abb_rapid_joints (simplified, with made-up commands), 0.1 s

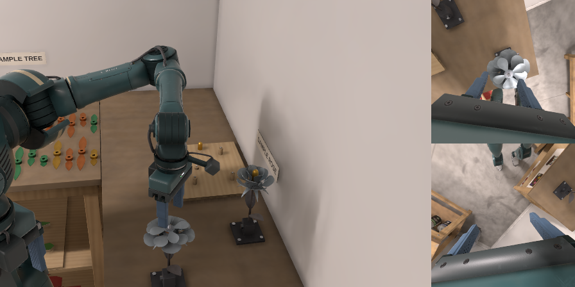R joints 127 41 -99 107 -59 97 -114, 387 -153 1241, 0 0 -100, 0 100 0, 110. L joints 110 53 -101 110 -77 89 63, 427 221 1124, 1 -2 -100, 11 -99 2, 63. Torso joints 484. Base. Camera 825 -409 1800, -36 75 -55, 88 47 6
T_ROB_R: MoveAbsJ [126.5,40.9,-98.8,107.2,-59.3,96.7,-114.1], v10, fine, tool0;
T_ROB_R: g_MoveTo 110.0;
T_ROB_L: MoveAbsJ [109.7,52.9,-100.8,110.5,-77.3,89.2,63.1], v10, fine, tool0;
T_ROB_L: g_MoveTo 62.8;
Set_torso [484.5];
Set_base [0.0,0.0,0.0];

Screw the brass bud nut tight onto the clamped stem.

T_ROB_R: MoveAbsJ [126.5,40.9,-98.8,107.2,-59.3,96.7,-114.0], v10, fine, tool0;
T_ROB_L: MoveAbsJ [111.0,61.7,-100.9,114.2,-78.0,91.6,65.0], v400, fine, tool0;
T_ROB_L: g_MoveTo 31.8;
